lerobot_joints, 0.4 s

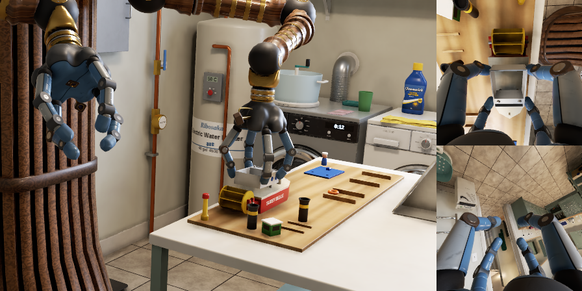R joints 97 92 -100 142 34 -75 63, 566 -543 278, 63 -39 -67, 74 3 68, 56, tips 0 -38 179, 38 0 179, 0 38 179, -38 0 179. L joints 39 86 -107 118 77 -74 125, 558 87 92, 1 -4 -100, -73 -68 2, 100, tips 0 60 178, 60 -3 178, 3 -59 178, -59 2 178. Torso joints 406. Base. Camera 1259 -1305 498, -49 84 -22, 86 52 6
{"right_j1.pos": 97.1, "right_j2.pos": 92.0, "right_j3.pos": -100.4, "right_j4.pos": 141.7, "right_j5.pos": 34.2, "right_j6.pos": -74.8, "right_j7.pos": 62.7, "right_grip.pos": 29, "right_thumb_x.pos": 0.0, "right_thumb_y.pos": -38.3, "right_thumb_z.pos": 179.2, "right_index_x.pos": 37.8, "right_index_y.pos": -0.1, "right_index_z.pos": 178.8, "right_middle_x.pos": 0.3, "right_middle_y.pos": 37.8, "right_middle_z.pos": 178.6, "right_ring_x.pos": -37.7, "right_ring_y.pos": -0.2, "right_ring_z.pos": 179.1, "left_j1.pos": 39.0, "left_j2.pos": 85.9, "left_j3.pos": -107.4, "left_j4.pos": 118.4, "left_j5.pos": 77.3, "left_j6.pos": -74.2, "left_j7.pos": 124.7, "left_grip.pos": 51, "left_thumb_x.pos": 0.0, "left_thumb_y.pos": 60.1, "left_thumb_z.pos": 178.2, "left_index_x.pos": 60.4, "left_index_y.pos": -3.3, "left_index_z.pos": 178.3, "left_middle_x.pos": 3.3, "left_middle_y.pos": -59.2, "left_middle_z.pos": 177.8, "left_ring_x.pos": -59.3, "left_ring_y.pos": 2.4, "left_ring_z.pos": 178.0, "t1.pos": 405.9, "forward.pos": 0.0, "left.pos": 0.0, "turn_left.pos": 0.0}

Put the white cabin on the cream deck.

{"right_j1.pos": 97.1, "right_j2.pos": 92.0, "right_j3.pos": -100.4, "right_j4.pos": 141.7, "right_j5.pos": 34.2, "right_j6.pos": -74.9, "right_j7.pos": 62.7, "right_grip.pos": 29, "right_thumb_x.pos": 0.0, "right_thumb_y.pos": -38.2, "right_thumb_z.pos": 179.2, "right_index_x.pos": 37.8, "right_index_y.pos": 0.0, "right_index_z.pos": 178.7, "right_middle_x.pos": 0.3, "right_middle_y.pos": 37.9, "right_middle_z.pos": 178.6, "right_ring_x.pos": -37.5, "right_ring_y.pos": -0.2, "right_ring_z.pos": 179.1, "left_j1.pos": 39.0, "left_j2.pos": 85.1, "left_j3.pos": -108.2, "left_j4.pos": 118.0, "left_j5.pos": 76.2, "left_j6.pos": -73.7, "left_j7.pos": 124.6, "left_grip.pos": 43, "left_thumb_x.pos": 0.0, "left_thumb_y.pos": 50.5, "left_thumb_z.pos": 176.1, "left_index_x.pos": 44.3, "left_index_y.pos": 9.4, "left_index_z.pos": 174.3, "left_middle_x.pos": -8.6, "left_middle_y.pos": -46.0, "left_middle_z.pos": 174.9, "left_ring_x.pos": -46.1, "left_ring_y.pos": -10.2, "left_ring_z.pos": 175.1, "t1.pos": 405.9, "forward.pos": 0.0, "left.pos": -0.1, "turn_left.pos": 0.0}
